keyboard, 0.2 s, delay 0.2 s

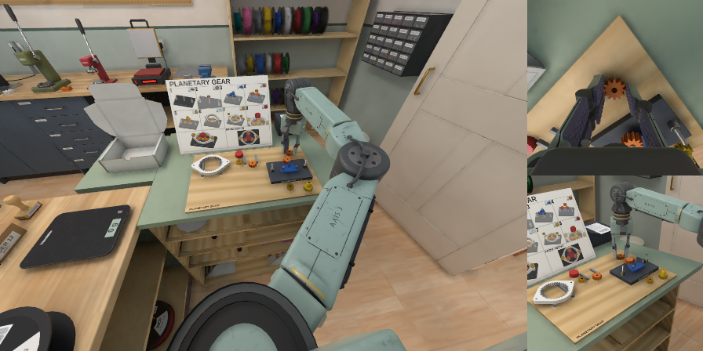R 115 455 620, 0 100 0, 85 0 -53, 32. Camera 491, 0 70 71, 100 0 0

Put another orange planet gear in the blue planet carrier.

> r22 s1 x3
